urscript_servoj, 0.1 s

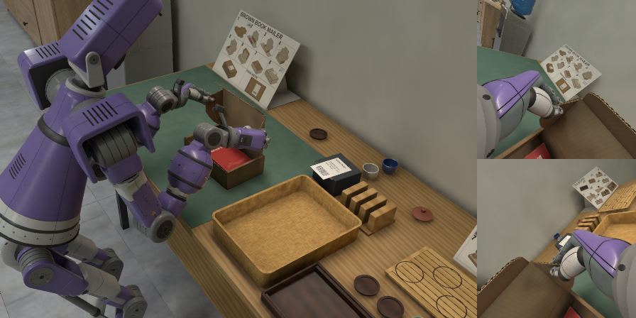R joints 38 2 -12 125 -16 -69 93, 580 -123 996, 75 51 -41, 55 -83 -4, 0, tips 14 36 124, 21 49 125, 4 50 125, -13 52 121. L joints 33 -7 -13 128 -33 -70 95, 556 142 994, 84 -35 -41, -36 -93 4, 0, tips 15 -39 125, 21 -52 126, 4 -53 124, -13 -52 121. Torso joints 421. Base. Camera -261 -1156 1894, 47 64 -60, 82 -57 4
servoj([0.6618, 0.0389, -0.2179, 2.1808, -0.2760, -1.1978, 1.6237]) # right
rq_move(255) # right
set_thumb([0.014, 0.036, 0.124]) # right
set_index([0.021, 0.049, 0.125]) # right
set_middle([0.004, 0.050, 0.125]) # right
set_ring([-0.013, 0.052, 0.121]) # right
servoj([0.5751, -0.1235, -0.2199, 2.2415, -0.5753, -1.2259, 1.6589]) # left
rq_move(255) # left
set_thumb([0.015, -0.039, 0.125]) # left
set_index([0.021, -0.052, 0.126]) # left
set_middle([0.004, -0.053, 0.124]) # left
set_ring([-0.013, -0.052, 0.121]) # left
set_torso([0.421])
set_base([0.000, 0.000, 0.0000])

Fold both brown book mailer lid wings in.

servoj([0.7229, 0.0072, -0.2990, 2.1712, -0.3618, -1.3813, 1.7896]) # right
set_thumb([0.016, 0.051, 0.119]) # right
set_index([0.020, 0.041, 0.122]) # right
set_middle([0.005, 0.046, 0.123]) # right
set_ring([-0.012, 0.050, 0.120]) # right
servoj([0.6384, -0.1575, -0.2969, 2.2103, -0.6616, -1.3995, 1.8138]) # left
set_thumb([0.017, -0.058, 0.118]) # left
set_index([0.020, -0.044, 0.122]) # left
set_middle([0.004, -0.051, 0.124]) # left
set_ring([-0.012, -0.051, 0.121]) # left
set_base([0.000, 0.000, 0.0005])
